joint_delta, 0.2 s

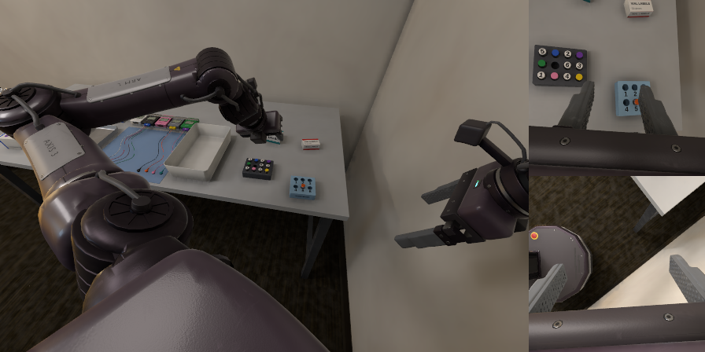R joints 156 10 -144 110 -2 43 -66, 441 35 1099, 2 40 -92, 100 5 4, 110. L joints 65 101 -53 127 -67 -15 -26, 465 437 1041, 61 16 -77, 54 -80 26, 47. Torso joints 700. Camera 107 63 1413, 46 52 -72, 75 -66 0

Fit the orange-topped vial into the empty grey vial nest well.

R502501501503500499501500 L490439519491432454570501
